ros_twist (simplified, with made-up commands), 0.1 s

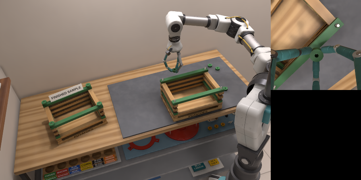R 555 -172 209, -1 0 -100, 95 -32 -1, 23, tips 0 -16 199, 15 10 199, -17 10 199. Base. Camera -151 800 1144, 55 -50 -66, -74 -67 -11

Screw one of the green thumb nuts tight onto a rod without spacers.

twist: {linear: {x: 0.088, y: 0.147, z: 0.000}, angular: {x: 0.04, y: 0.06, z: 1.85}}
gripper: {position: 0.008}
thumb: {thumb_x: 0.000, thumb_y: 0.000, thumb_z: 0.000}
index: {index_x: 0.000, index_y: 0.000, index_z: 0.000}
middle: {middle_x: 0.000, middle_y: 0.000, middle_z: 0.000}
cmd_vel: {linear: {x: 0.000, y: 0.000}, angular: {z: 0.00}}
